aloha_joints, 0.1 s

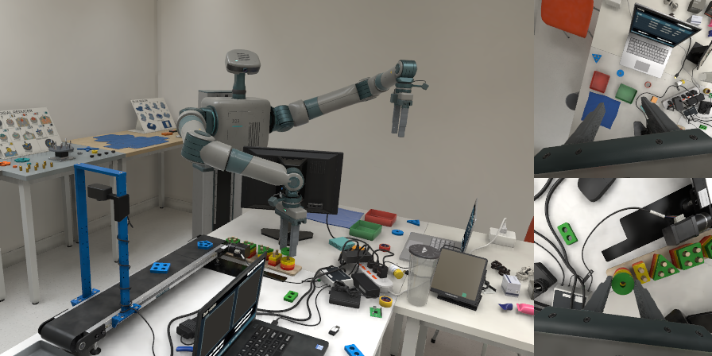R joints 88 26 -104 82 -90 75 -30, 679 -142 80, 0 0 -100, -100 5 0, 50. L joints 128 54 -108 80 -71 106 -98, 605 456 458, 1 0 -100, 84 -55 0, 84. Torso joints 673. Base. Camera 1809 -1033 732, -79 55 -26, 56 83 5
[2.234, 0.935, -1.884, 1.396, -1.237, 1.857, -1.704, 0.66, 1.540, 0.451, -1.817, 1.439, -1.567, 1.305, -0.525, 0.39, 0.673, 0.000, 0.000, 0.000]

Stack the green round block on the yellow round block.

[2.234, 0.935, -1.884, 1.396, -1.237, 1.857, -1.704, 0.66, 1.537, 0.448, -1.818, 1.437, -1.569, 1.303, -0.523, 0.31, 0.673, 0.000, 0.000, 0.000]
